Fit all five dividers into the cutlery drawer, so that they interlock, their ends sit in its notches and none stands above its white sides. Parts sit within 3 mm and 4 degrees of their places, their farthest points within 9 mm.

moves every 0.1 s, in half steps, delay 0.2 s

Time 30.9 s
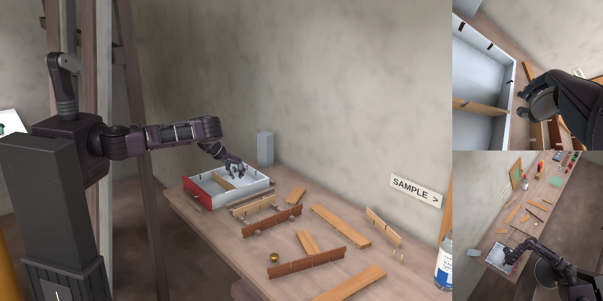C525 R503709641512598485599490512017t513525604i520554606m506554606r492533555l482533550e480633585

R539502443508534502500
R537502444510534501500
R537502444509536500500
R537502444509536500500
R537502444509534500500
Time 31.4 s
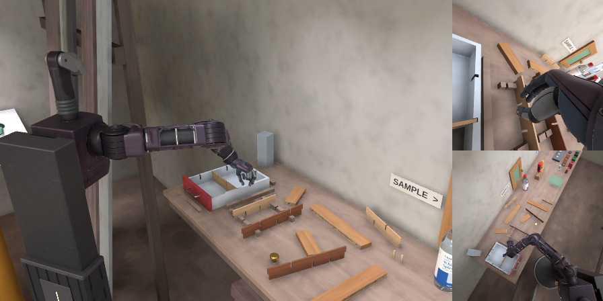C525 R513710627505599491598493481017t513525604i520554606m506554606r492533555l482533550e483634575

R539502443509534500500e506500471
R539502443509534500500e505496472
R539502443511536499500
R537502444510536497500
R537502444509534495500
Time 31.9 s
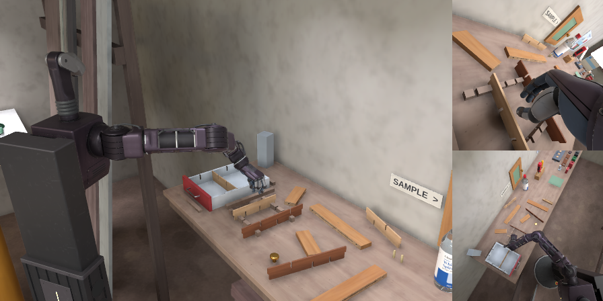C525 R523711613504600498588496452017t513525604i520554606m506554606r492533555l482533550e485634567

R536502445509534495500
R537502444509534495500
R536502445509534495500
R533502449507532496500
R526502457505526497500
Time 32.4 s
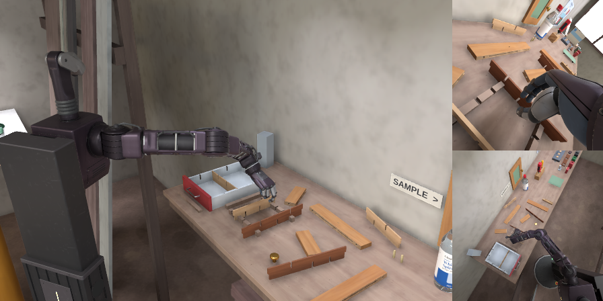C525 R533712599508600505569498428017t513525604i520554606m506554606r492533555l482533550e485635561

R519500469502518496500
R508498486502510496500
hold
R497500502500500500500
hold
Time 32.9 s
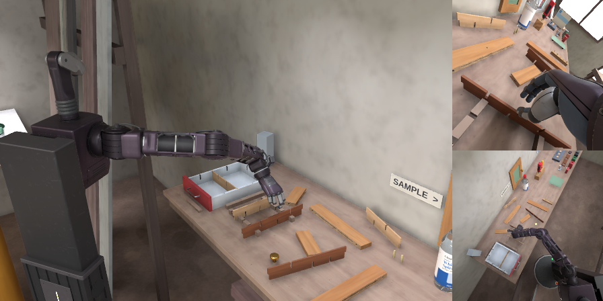C525 R540712589512599507553500415017t513525604i520554606m506554606r492533555l482533550e485636558

hold
R497514499
R497532499
R497544499
R497544499
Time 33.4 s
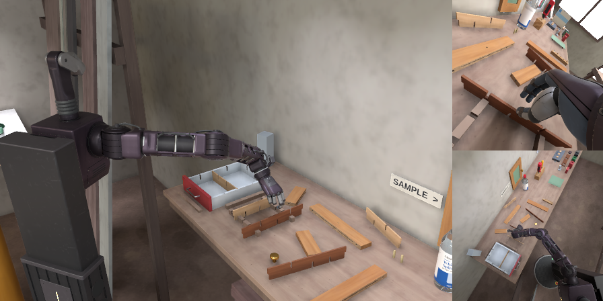C525 R540713589512599507553500415017t513525604i520554606m506554606r492533555l482533550e485637559

R499540498
R497532499
R497518499e497506515
hold
hold
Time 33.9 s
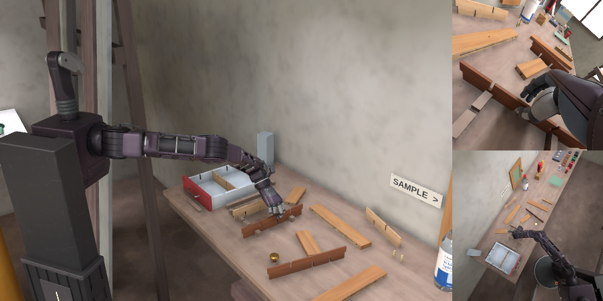C525 R540724589512599507553500415017t513525604i520554606m506554606r492533555l482533550e484643564

hold
hold
Rt500504501i499494500m500494500
Rt500504501
Rt500505500i500493500m500494500
Rt500507499i500493499m500494499
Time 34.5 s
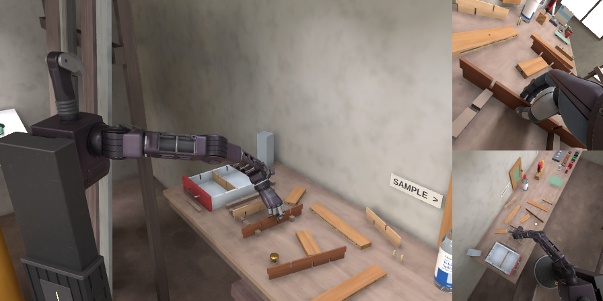C525 R540725589512599507553500415013t513526605i520551606m506551606r492533555l482533550e484642565

Rt500507499i500494499m500494499
Rt500503500m500496500
Rt501512495i498494497m499495497l500500499
Rt503524489i497489495m499490494r500500498l500500498
Rt504532482i496485493m498487491l501500498
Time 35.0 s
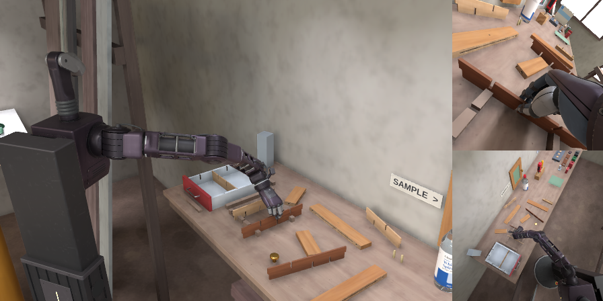C525 R540725589512599507553500415003t513530605i520545606m506545606r492533555l482533550e484642565

Rt504530483r500500497l501500498
Rt504530483i496484492m497485491l501500498
Rt504529484i496483492r500500498
Rr500500498l500500498
hold
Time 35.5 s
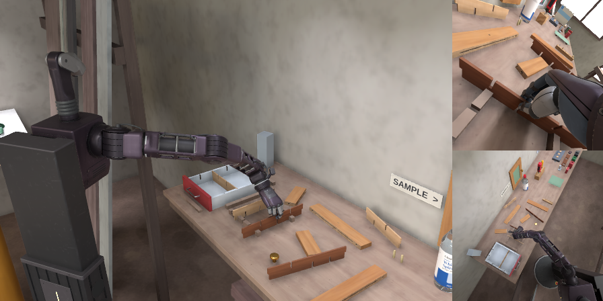C525 R540725589512599507553500415000t513533604i519545606m506545605r492533552l483533547e484642565

Rr500500498l500500498
hold
hold
Rr500499500l500501499
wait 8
R497476499
R497452499
R497434499
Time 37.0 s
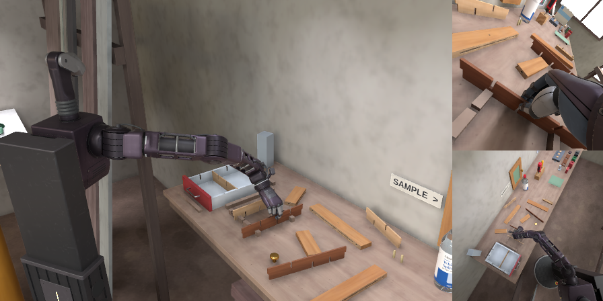C525 R540725589512599507553500415000t513533604i519545606m505545605r492532550l482534544e484642565

R497430499498498501500
R498438501
R498450501
R497472499
R497488499
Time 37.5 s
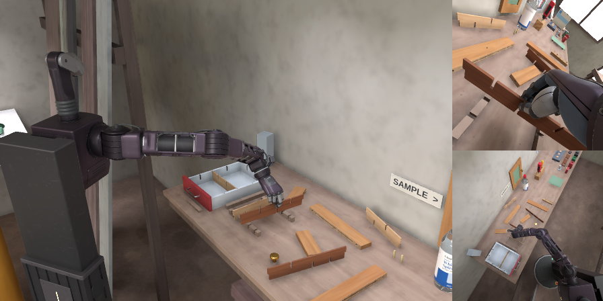C525 R540711589511599507554500416000t513533604i519545606m505545605r492532550l482534544e486635558

hold
hold
hold
R493498504500488500500
R491498508500476500500
R489496509500466500500
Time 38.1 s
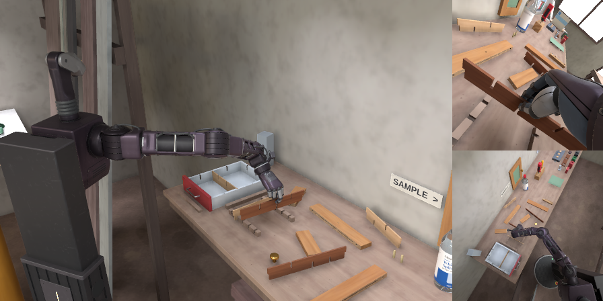C525 R540707589511599507554500416000t513533604i519545606m505545605r492532550l482534544e486634557

R488496507500462500500
R486496508502460499500
R487496510502460499500
R487496510502460499500
R487496510500460500500
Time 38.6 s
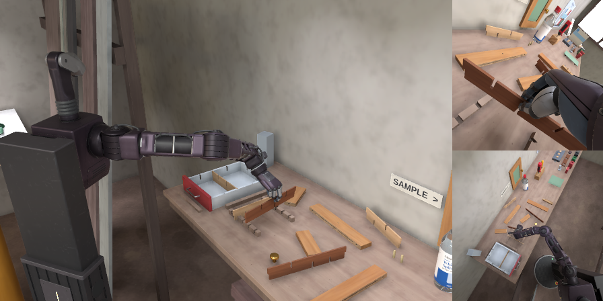C525 R538707591509599510575500434000t513533604i519545606m505545605r492532550l482534544e485633549

R489496509500460500500
R489496509500460500500
R486498508502460499500
R486498508503458501500
R488496507503460501500
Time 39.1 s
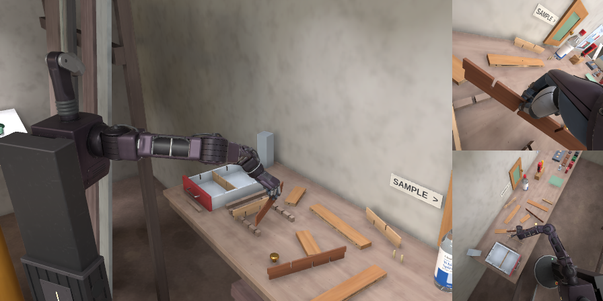C525 R535706594505599512593500464000t513533604i519545606m505545605r492532550l482534544e484633541

R489496509500460500500
R486496508500460500500
R486498508500460500500
R486498508502460499500
R488496507502460499500
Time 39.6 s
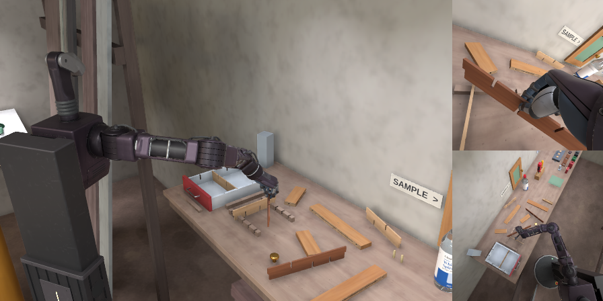C525 R532706596500599514600500499000t513533604i519545606m505545605r492532550l482534544e483632534

R488496507503460501500
R488496507501462502500
R488496507500460500500
R489496509500460500500
R488498507500460500500
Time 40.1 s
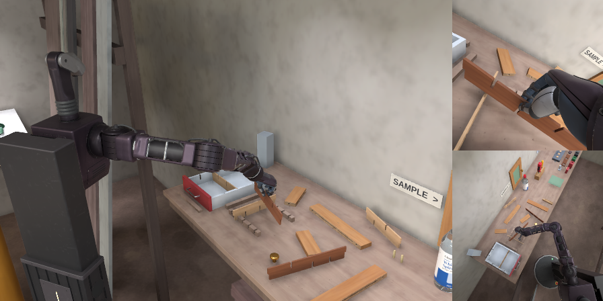C525 R530705598495599515594500533000t513533604i519545606m505545605r492532550l482534544e481632530

R488498507502460499500
R488496507502460499500
R488496507500460500500
R486498508500460500500
R488498507500458500500
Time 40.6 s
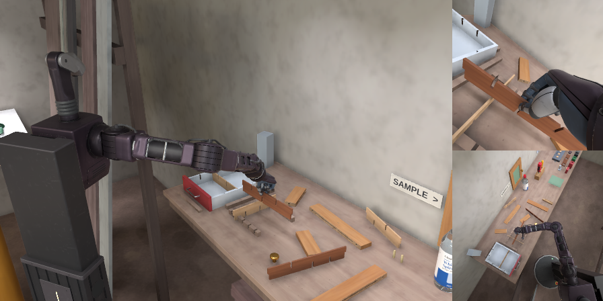C525 R527705599490599513577499563000t513533604i519545606m505545605r492532550l482534544e481632528

R488498507500458500500
R486496508501458502500
R486496508501460502500
R488496507500460500500
R488496507500460500500
